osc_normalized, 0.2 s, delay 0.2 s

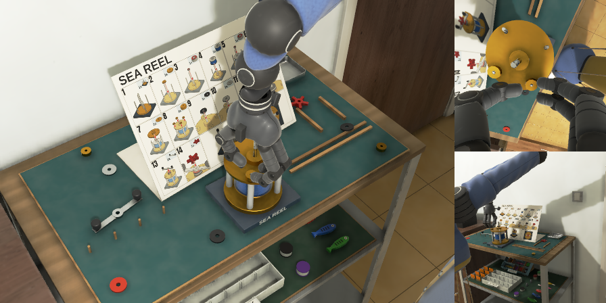R 591 -4 154, 0 1 -100, -99 -14 0, 24, tips 0 -25 158, 15 20 160, -15 22 160. Base. Camera 54 594 1039, 49 -49 -72, -70 -72 1

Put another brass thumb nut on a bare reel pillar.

[-0.101, -0.136, 0.126, -0.002, 0.006, 0.038, 0.57, 0.000, 0.006, -0.001, 0.000, -0.014, 0.005, 0.000, 0.000, 0.000, 0.000, 0.000, 0.000]
